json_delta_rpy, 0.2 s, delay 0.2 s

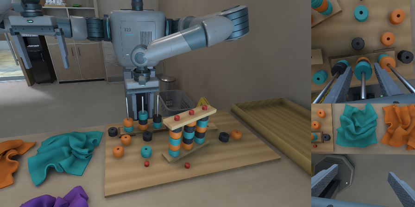R 434 -358 312, 0 0 -100, 0 -100 0, 128. L 488 2 97, 0 0 -100, 14 -99 0, 56. Base. Camera 1102 -14 495, -87 10 -48, 11 99 2

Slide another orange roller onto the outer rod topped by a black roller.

{"left": {"position": {"x": 16.0, "y": 0.9, "z": 1.1}}}
